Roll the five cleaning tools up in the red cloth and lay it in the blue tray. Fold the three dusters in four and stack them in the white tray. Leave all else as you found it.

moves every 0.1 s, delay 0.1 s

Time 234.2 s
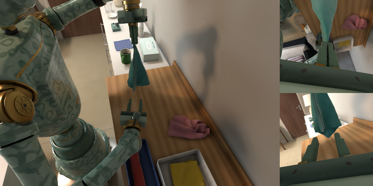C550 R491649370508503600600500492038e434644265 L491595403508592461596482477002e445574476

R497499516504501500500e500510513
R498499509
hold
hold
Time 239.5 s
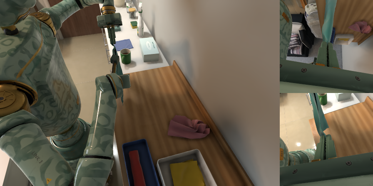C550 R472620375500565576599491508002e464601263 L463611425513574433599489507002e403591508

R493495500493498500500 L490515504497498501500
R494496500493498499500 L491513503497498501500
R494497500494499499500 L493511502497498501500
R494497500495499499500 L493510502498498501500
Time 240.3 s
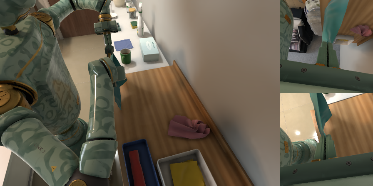C550 R469618375499574567599491512002e468595268 L458618427514570430599491512002e394593510

hold
L500500500499500500500
L500500500
L499499501
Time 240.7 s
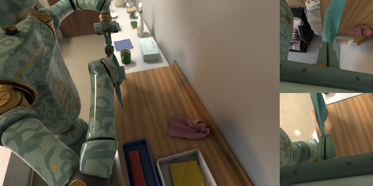C550 R469618375499574567599491512002e468595268 L458618427514570430599491511002e394593510

L499499503
L499500503
L499500503
L499500503
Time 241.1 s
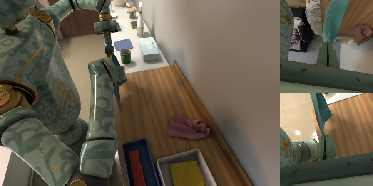C550 R469618375499574567599491512002e468595268 L458618428514569429599491512002e393593510

L499499503
L499499503
L499500503
L499500503
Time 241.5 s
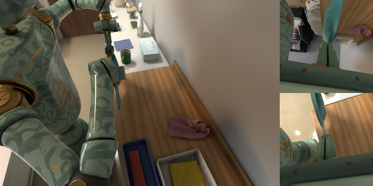C550 R469618375499574567599491512002e468595268 L458618429514569429599491512002e392593510

hold
L499500503
L499500503
L500499499
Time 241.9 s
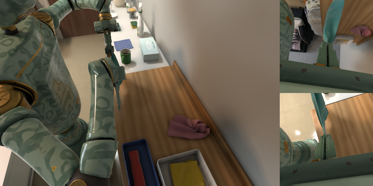C550 R469618375499574567599491512002e468595268 L457618430514569429599491512002e391593510

hold
hold
hold
hold
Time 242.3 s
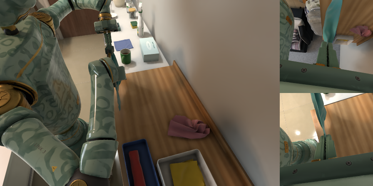C550 R469618375499574567599491512002e468595268 L458618430514570430599491511002e391593510

hold
hold
hold
hold
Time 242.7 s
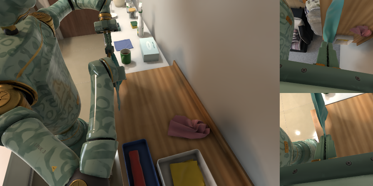C550 R469618375499574567599491512002e468595268 L458618430514569429599491512002e391593510

hold
hold
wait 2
R500507500 L500507500
R501514500 L501514500
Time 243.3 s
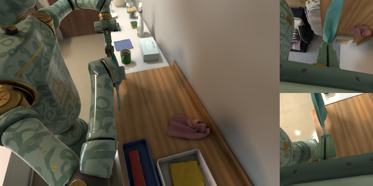C550 R469618375499574567599491512002e468595268 L458618430514569429599491512002e391593510

R503516500 L503516501
R504515501 L504515501
R505514501 L505515501
R506513501 L506514501
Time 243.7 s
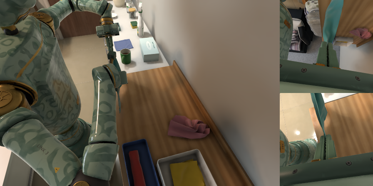C550 R470625375498574567599491512002e468599268 L459625430514569429599491511002e392595510

R508512501 L507512502
R510511502 L509510503
R511508502 L511508502
R512505502 L513506502
